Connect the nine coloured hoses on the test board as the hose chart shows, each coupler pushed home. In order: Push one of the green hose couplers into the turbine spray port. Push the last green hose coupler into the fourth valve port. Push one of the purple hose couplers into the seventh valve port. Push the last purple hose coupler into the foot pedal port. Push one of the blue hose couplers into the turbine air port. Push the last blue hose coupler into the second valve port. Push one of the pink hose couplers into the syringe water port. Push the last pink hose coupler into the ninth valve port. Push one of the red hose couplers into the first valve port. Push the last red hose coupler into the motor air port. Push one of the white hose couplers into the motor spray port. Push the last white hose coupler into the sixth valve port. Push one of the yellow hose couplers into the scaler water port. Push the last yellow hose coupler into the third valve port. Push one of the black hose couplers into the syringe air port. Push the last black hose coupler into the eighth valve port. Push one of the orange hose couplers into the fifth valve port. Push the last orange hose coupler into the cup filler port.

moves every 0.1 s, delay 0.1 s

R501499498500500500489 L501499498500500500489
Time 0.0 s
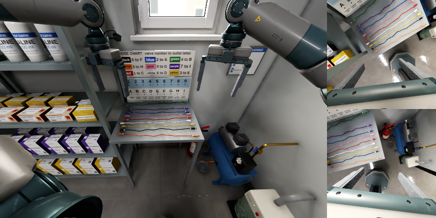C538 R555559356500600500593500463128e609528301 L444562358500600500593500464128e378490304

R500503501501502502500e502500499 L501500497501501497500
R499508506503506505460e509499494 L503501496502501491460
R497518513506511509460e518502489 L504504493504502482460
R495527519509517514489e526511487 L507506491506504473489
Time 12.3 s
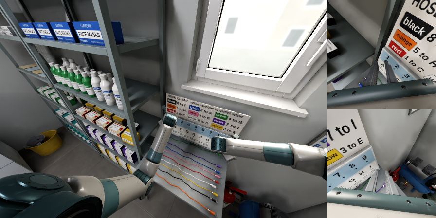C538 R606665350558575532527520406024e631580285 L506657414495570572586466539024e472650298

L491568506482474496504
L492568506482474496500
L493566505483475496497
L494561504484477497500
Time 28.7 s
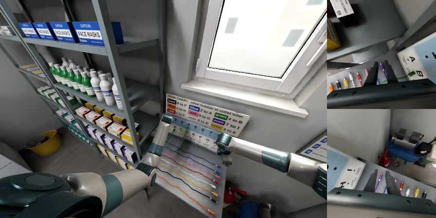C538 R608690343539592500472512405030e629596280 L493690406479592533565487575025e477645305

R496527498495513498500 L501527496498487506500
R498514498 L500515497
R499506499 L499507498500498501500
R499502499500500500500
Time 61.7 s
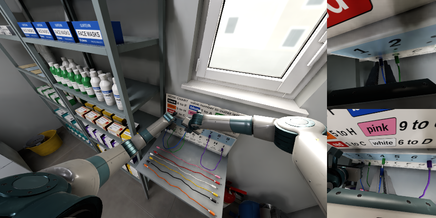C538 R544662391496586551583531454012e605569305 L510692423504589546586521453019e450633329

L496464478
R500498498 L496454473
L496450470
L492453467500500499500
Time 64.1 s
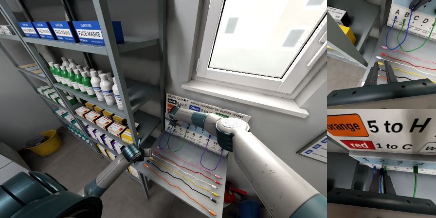C538 R521669413504589546586521452012e563580315 L474682356519585549598483493024e403653268

hold
hold
hold
hold
R501498498 L501499499
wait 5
R501499498
R502499500
R503499501500500501500
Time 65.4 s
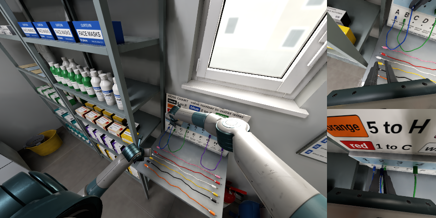C538 R521669413504589546586521452012e563580315 L474682356519585549598483493024e403653268

R504499503
R504499504
R504499504
R504498504
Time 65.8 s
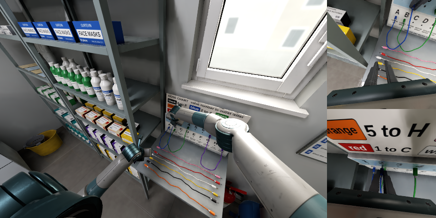C538 R522669414504589546585521452012e562580315 L474682356519585549598483493024e403653268

R504499505
R505499506
R505499506
R506499507
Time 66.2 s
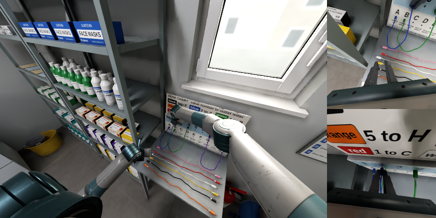C538 R523669416504589545585521452012e560581315 L474682356519585549598483493024e403653269

R506499508
R506499507
hold
hold
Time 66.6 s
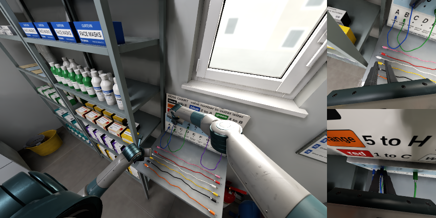C538 R524669418503589545585521452012e558582315 L474682357519585549598483493024e403653269

hold
R502499500
R501499497
R500499497
hold
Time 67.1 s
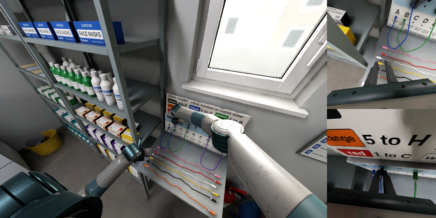C538 R524669417504589546585521452012e559582315 L474682357519585549598483493024e403653268

hold
hold
hold
hold
R500499497500500500514
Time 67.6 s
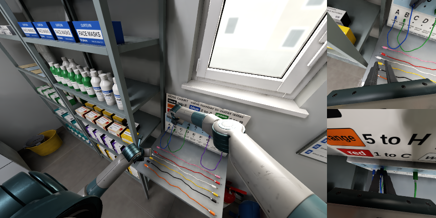C538 R524669417504589546585521452012e560581315 L474682356519585549598483493024e403653268

R500499497500500500507
hold
hold
R501494496
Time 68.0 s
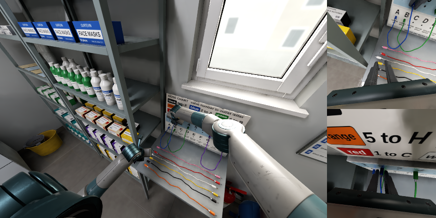C538 R523670417504589546585521452019e560581315 L474682356519585549598483493024e403653268

R501488492
R506482482500502500500 L501499500499498500500
R514479469500505501500 L501500501499496499500
R527482456500510501500 L502501503499494498500
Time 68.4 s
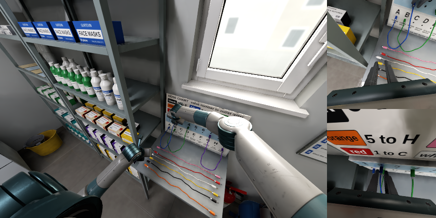C538 R524666413505589546585521451019e565578315 L474682356518585549598482494024e404653268

R541490445500515502500 L502503505498491498500
R551498438500518502504 L503503507497489498500
R556504436499520503500 L503504508497488498500
R557505435499521503500 L503504508497487497500
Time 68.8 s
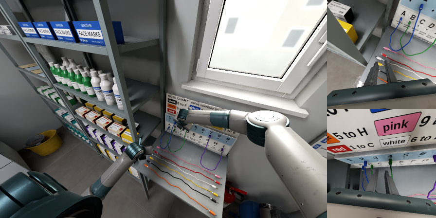C538 R538663395511588546574523437023e587569313 L474684359515586548598480505024e408655269

R557506435499521503500 L502504507497487497500
R557505434499521502500 L502504507498487497500
R557506434499521502500 L502504507498487497500
R557506433499522502503 L502504507497487497500
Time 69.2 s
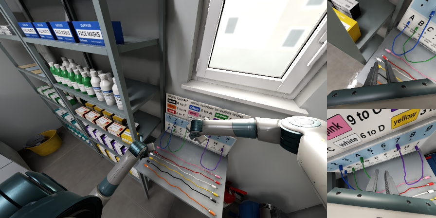C538 R558664373519589542556526421023e608568305 L475686362511587547595476522024e416658269

R557506433500522502500 L503504508497487497500
R557506434500522502497 L503504508497488497500
R556506434500521502500e547503458 L502504507497488498500
R555507435499521502500 L502504508498487498500
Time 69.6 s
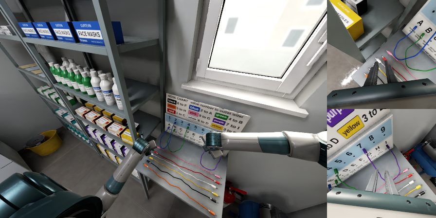C538 R578667350526589537532528410023e626570292 L476687365507589545589474537024e424660270

R553509437498522502500 L503505509498486498500
R546517446496523501500 L504508514497484500500
R534529461494525500500 L507512521496481503500
R520543478491527498505 L511516529495477507504
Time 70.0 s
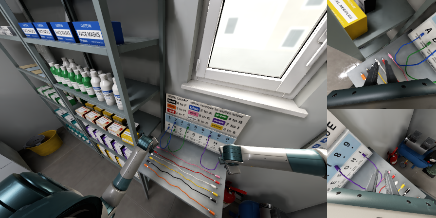C538 R596671330532591527506526404023e641573277 L477690370501590543581474553024e432661273

R508555492488529498500 L513520535494474510500
R501559499487528497500 L515521536494473512497e561484548
R497557501487527498497 L514520534495474512500e556479549
R496546500490521498500 L512515526497479510500
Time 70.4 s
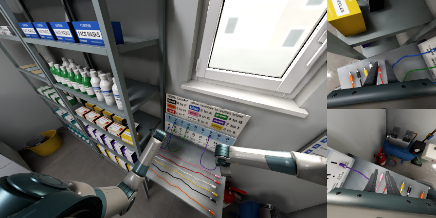C538 R599690327540592501473512404026e634585280 L481698382478592532562488578025e452658286

R497532499494514499500 L507510516498486507500
R498517499497507499500 L504506506
R499508499 L501504501500497501500
L500502500
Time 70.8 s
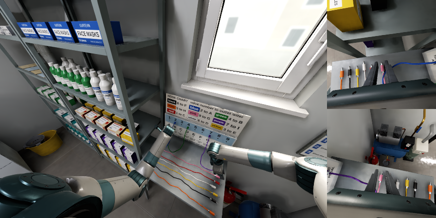C538 R598702327540591486457505410025e623595285 L484702387465591525549495587025e464652297

hold
hold
hold
hold
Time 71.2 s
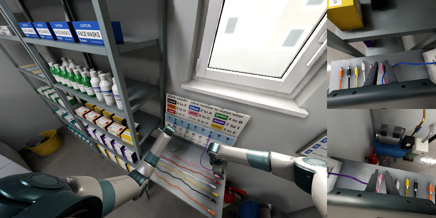C538 R599702327540591486457505410025e623596286 L484702388465591525548495587025e465652298

hold
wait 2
R498499500 L498499499
hold
L498499499
